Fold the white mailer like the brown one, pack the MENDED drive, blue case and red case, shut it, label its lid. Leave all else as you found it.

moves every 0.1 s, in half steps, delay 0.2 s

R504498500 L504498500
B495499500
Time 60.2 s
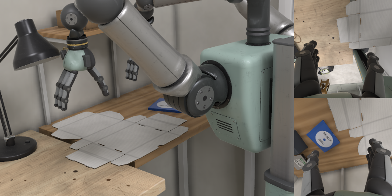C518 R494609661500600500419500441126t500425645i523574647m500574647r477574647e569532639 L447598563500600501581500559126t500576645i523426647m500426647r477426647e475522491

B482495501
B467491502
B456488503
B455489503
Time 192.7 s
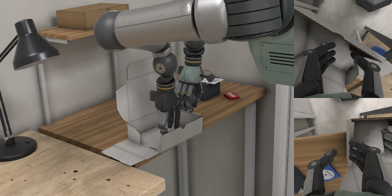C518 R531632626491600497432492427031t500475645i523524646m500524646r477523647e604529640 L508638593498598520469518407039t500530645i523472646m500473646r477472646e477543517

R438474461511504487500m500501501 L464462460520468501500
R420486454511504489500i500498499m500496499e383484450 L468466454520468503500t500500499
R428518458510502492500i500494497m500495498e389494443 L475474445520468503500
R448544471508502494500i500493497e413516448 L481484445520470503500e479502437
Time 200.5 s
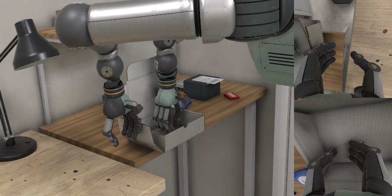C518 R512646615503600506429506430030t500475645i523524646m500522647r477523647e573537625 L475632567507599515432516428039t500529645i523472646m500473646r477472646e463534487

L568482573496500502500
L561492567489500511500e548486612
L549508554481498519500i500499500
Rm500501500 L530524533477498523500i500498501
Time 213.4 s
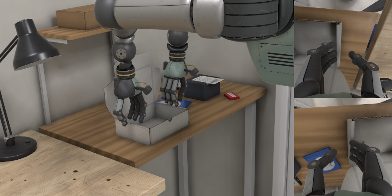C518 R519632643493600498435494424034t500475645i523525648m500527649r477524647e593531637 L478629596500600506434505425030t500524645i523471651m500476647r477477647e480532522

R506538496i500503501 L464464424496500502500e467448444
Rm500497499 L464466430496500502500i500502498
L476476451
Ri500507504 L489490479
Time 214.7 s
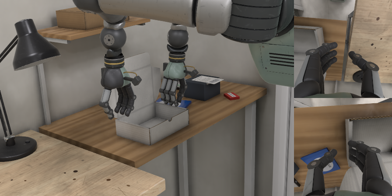C518 R518632642492600497435492424031t500475645i523521645m500523646r477523646e592531636 L470616576496600504434500425030t500524645i523477646m500476647r477477647e470518505

hold
hold
Ri500512505
hold
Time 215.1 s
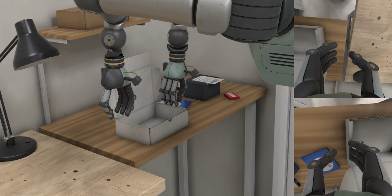C518 R519632643492600497435492424031t500475645i523522646m500523647r477523646e592531636 L470616577496600504434500425030t500524645i523477646m500476647r477477647e470519505

R510528499
R508510498i500513505
R506494494
R503480490
R501472490m500500499
Ri500496498
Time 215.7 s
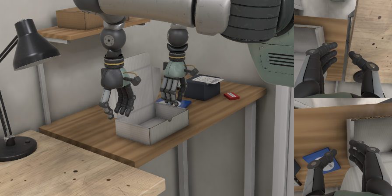C518 R519631643493600498435494424030t500475645i523526649m500523648r477523646e592530636 L469617577496600504434500425030t500524645i523477646m500476647r477477647e470519505

Ri500491496m500501499
Ri500490496
R500500500
hold
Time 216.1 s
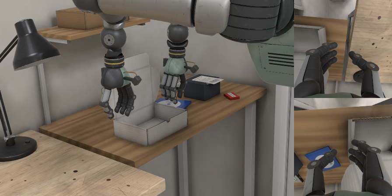C518 R519628642493600499435495424030t500475645i523529649m500522647r477523646e593528637 L470616577496600504434500425030t500524645i523477646m500476647r477477647e470518505

hold
R493510488500502500500
R487524483500504500500
R491530486
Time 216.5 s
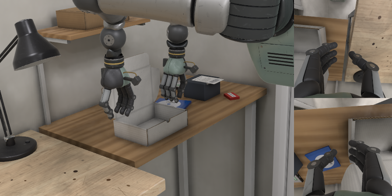C518 R519628642493600499435495424030t500475645i523523647m500523647r477523646e593528637 L469616577496600504434500425030t500524645i523477646m500476647r477477647e470519505

R498526496
R502524500
R506530502
R508530504
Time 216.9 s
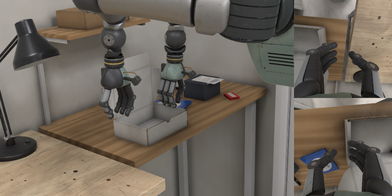C518 R517632640493600499434495425030t500475645i523522645m500523647r477523646e590531635 L469616577496600504434500425030t500524645i523477646m500476647r477477647e470518505

Ri500504504
hold
Ri500506505
Ri500506506
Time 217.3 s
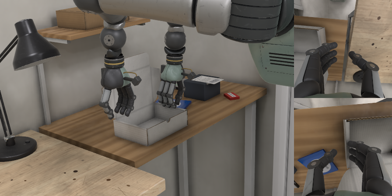C518 R516634639492600498434493426030t500475645i523520643m500523647r477523646e590533635 L470616577496600504434500425030t500524645i523477646m500476647r477477647e470519505

Ri500507506
R508520504i500507507
R506506500i500508507
R508486500i500509506
R518462505508500498500e510470505
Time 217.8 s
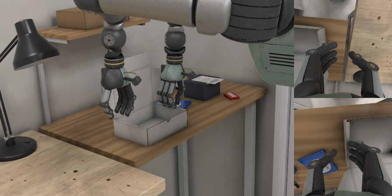C518 R516633639493600497434493426031t500475645i523520644m500523647r477523646e590532635 L470616577496600504434500425030t500524645i523477646m500476647r477477647e470519505

R531438514i500503501
R553438527506500498500i500497497
R574452538504500498500i500495497
R580462546504500498500i500496497
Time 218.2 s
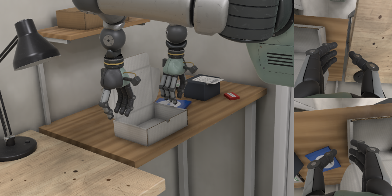C518 R520626642494600500433496425031t500475645i523528650m500523647r477523646e594527637 L469617578496600504434500425030t500524645i523477646m500476647r477477647e470519505

R572468544502500498500
R543480528502500498500i500499499
R519490511
R504496500
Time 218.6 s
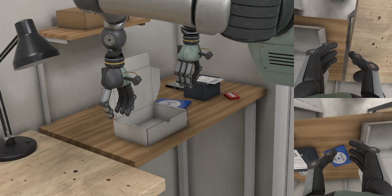C518 R535617651495600503433499425031t500475645i523523647m500523647r477523646e608522641 L470616577496600504434500425030t500524645i523477646m500476647r477477647e470519505

hold
hold
hold
Ri500501500
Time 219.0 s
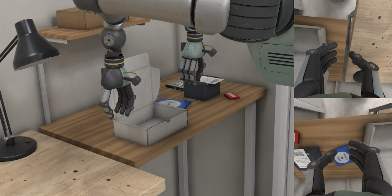C518 R537616653496600503433500425031t500475645i523523646m500523647r477523646e610521641 L469617577496600504434500425030t500524645i523477646m500476647r477477647e470519505

Rt500488503i500512503m500512503r500512503
Rt500461501i500539502m500538502r500539502
Rt500437490i500563492m500563492r500563492
Rt500436480i500560484m500560484r500560484
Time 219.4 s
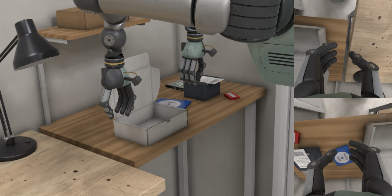C518 R538616653496600504433500425034t500474646i523525647m500525647r477525647e610521641 L470616577496600504434500425030t500524645i523477646m500476647r477477647e470519505

Rt500453478i500538485m500538485r500538485
Rt500473482i500525484m500525484r500524484
Rt500486489
Rt500491493
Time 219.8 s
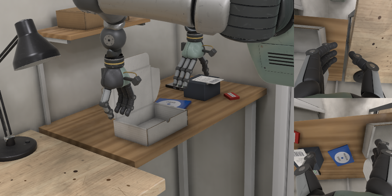C518 R537616653496600504433500425126t500411636i523589638m500589638r477589638e610521641 L470616577496600504434500425030t500524645i523477646m500476647r477477647e470519505

Rr500504497
hold
Rt500498498
R504498498 L502498498
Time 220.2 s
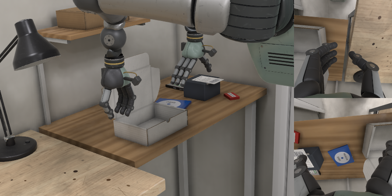C518 R537616653496600503433500425126t500399627i523602629m500602629r477600630e610521641 L470616577496600504434500425030t500524645i523477646m500476647r477477647e470519505

R506498498 L504498500 B501500502
R510498498500502500500 L506500502 B501499504
R512498497 L506500502500502500500 B501499505
R516498499500502500500 L508498504 B502499505
